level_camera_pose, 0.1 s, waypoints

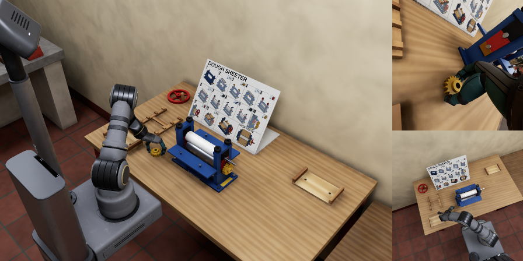R -216 1202 1319, 1 100 0, 99 -1 -13, 42, tips 12 11 105, 17 65 105, 3 65 105. Base. Camera 2015, -2 64 77, 100 3 0
R446801580501600500599499487042t500500500i500500500m500500500 B500500500

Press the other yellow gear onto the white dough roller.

R446800580500600500599500487025t501519497i500489498m500495498
